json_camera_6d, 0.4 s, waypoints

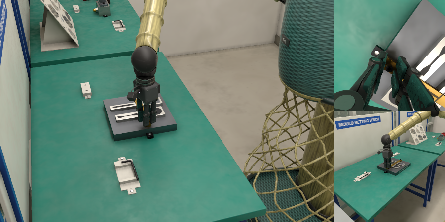R -71 24 1375, 0 83 56, -58 -45 68, 20. Camera 852, 0 -83 -56
{"arm": {"position": [-0.071, 0.024, 1.375], "rotation": [-0.818, 0.323, -0.476, -0.575, -0.454, 0.681], "gripper": 0.020}}

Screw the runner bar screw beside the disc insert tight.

{"arm": {"position": [-0.070, 0.025, 1.377], "rotation": [-0.693, 0.406, -0.595, -0.721, -0.380, 0.579], "gripper": 0.020}}
